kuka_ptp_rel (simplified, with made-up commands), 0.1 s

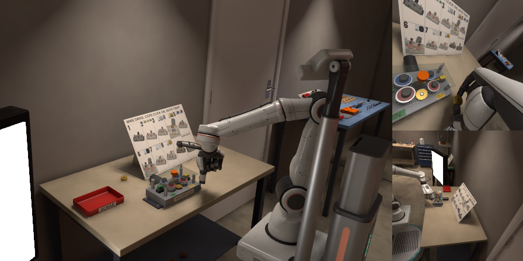R joints -34 -14 129 -63 87 83, 426 87 80, -1 1 -100, 49 -87 -1, 11, tips 24 44 154, 25 88 156, 9 64 89, -14 60 80, -31 60 72. Torso joints 355. Base. Camera -326 1218 794, 55 -77 -34, -80 -60 6

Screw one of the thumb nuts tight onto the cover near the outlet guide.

PTP_REL {A1 2.41, A2 -2.50, A3 0.90, A4 1.45, A5 -4.41, A6 -5.60}
GRIP(0.0)
